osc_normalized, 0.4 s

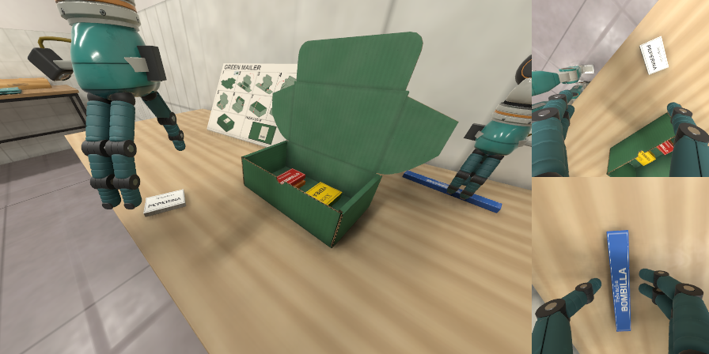R 533 -461 30, 1 1 -100, -61 79 0, 52, tips 0 -35 145, 12 34 146, -12 33 146. L 417 154 152, -1 0 -100, 100 -1 -1, 126, tips 0 75 145, 12 -74 147, -12 -74 147. Base. Head 0 33. Camera 197 0 271, 84 0 -55, 0 -100 0

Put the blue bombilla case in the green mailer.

[0.001, -0.001, -0.066, 0.000, 0.000, 0.000, 0.18, 0.000, 0.000, 0.000, 0.000, 0.000, 0.000, 0.000, 0.000, 0.000, 0.000, 0.000, 0.000, 0.000, 0.000, 0.000, -1.00, 0.000, 0.000, 0.000, 0.000, 0.000, 0.000, 0.000, 0.000, 0.000, 0.000, 0.000, 0.000, 0.000, 0.000]
